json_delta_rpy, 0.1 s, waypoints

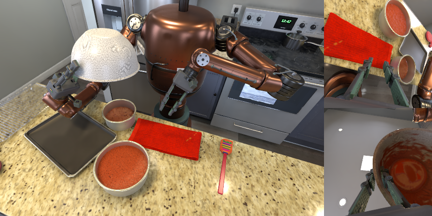R 606 -225 391, 0 67 75, -92 30 -27, 18. L 447 54 135, 43 -36 -83, 2 -91 41, 37. Camera 1029 175 712, -70 -18 -70, -28 96 4

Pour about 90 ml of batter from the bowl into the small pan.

{"right": {"position": {"x": -4.7, "y": 18.6, "z": -17.6}, "rotation": {"roll": -5.0, "pitch": 11.4, "yaw": 10.6}, "grip": 0.00}, "left": {"position": {"x": -0.2, "y": 0.0, "z": 0.3}, "grip": 0.26}}
